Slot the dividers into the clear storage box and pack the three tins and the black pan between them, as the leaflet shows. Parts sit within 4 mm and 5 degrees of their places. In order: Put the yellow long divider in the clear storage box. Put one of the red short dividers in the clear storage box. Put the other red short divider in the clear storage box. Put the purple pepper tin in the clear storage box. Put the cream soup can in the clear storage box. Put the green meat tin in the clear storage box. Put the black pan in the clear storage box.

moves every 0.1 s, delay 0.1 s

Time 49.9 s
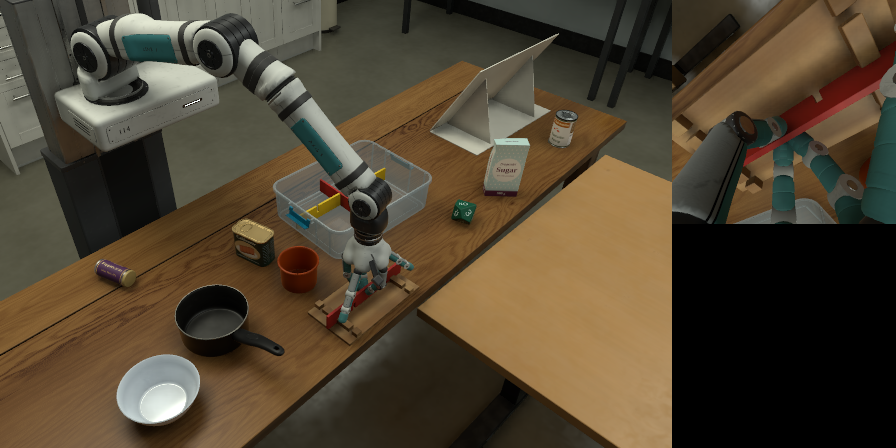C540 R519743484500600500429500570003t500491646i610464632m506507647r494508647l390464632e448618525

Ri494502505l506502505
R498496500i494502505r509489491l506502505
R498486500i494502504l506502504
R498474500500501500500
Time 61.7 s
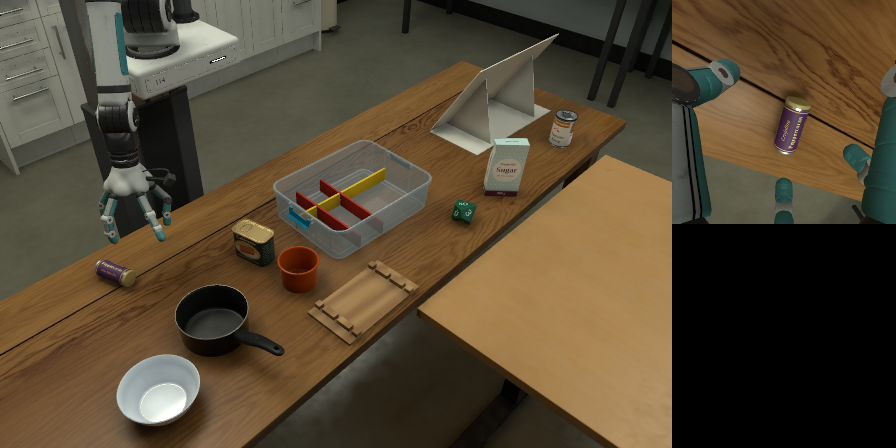C540 R387719507502597476407493464116t500434647i613463629m539553647r461553647l388464629e383569573

R467497495499529495500
R474498497499523496500
R481498498499516497500
R490499499499508499500
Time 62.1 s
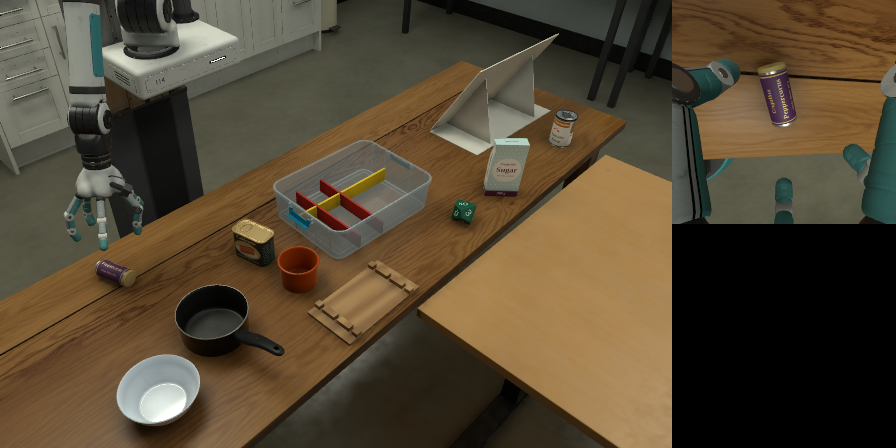C540 R373718505499597475400501507116t500434647i613463629m539553647r461553647l388464629e376570572

R496499500
hold
R500499501500500500500
hold
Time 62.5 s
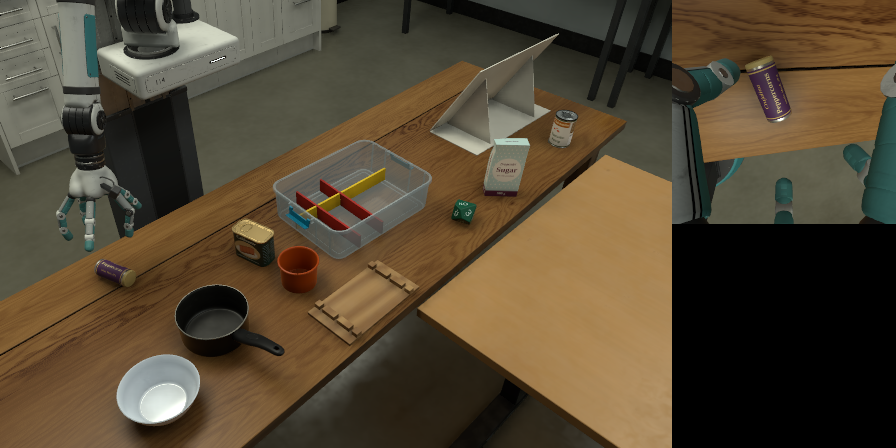C540 R370718504498597474401502514116t500434647i613463629m539553647r461553647l388464629e375570572

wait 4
R501499502
hold
hold
hold
